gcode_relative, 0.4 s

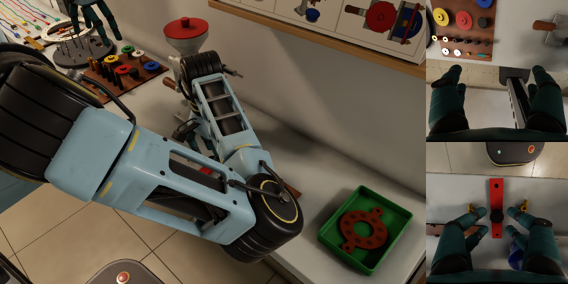R 381 -152 42, 0 0 -100, 6 100 0, 32, tips 19 -24 131, 19 24 131, -19 24 131, -19 -24 131. L 417 253 223, 0 0 -100, 0 -100 0, 112, tips 19 66 131, 19 -66 131, -19 -66 131, -19 66 131. Base. Camera -2 -539 595, 52 51 -69, 64 -76 -8

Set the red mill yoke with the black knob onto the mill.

T1 G91 G1 X0.1 Y-0.7 Z-17.2 A0.0 B0.0 C0.0 S31.8
